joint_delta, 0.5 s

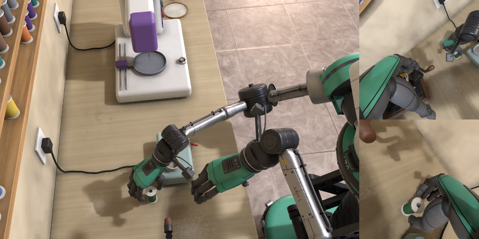R joints 71 17 -46 71 41 -71 11, 687 -61 52, 0 -1 -100, 91 42 0, 47, tips 14 16 124, 21 77 125, 4 77 125, -12 78 122, -27 81 110. L joints 119 38 -75 110 76 -98 69, 505 69 302, 0 0 -100, -100 0 0, 96, tips 15 12 123, 21 -106 124, 4 -106 125, -13 -107 122, -28 -104 102. Torso joints 172. Camera 625 497 1148, -4 -60 -80, -99 10 -3

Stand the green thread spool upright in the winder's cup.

R500500500499500501500488t500507500i500493500m500494500r500492500l500496500
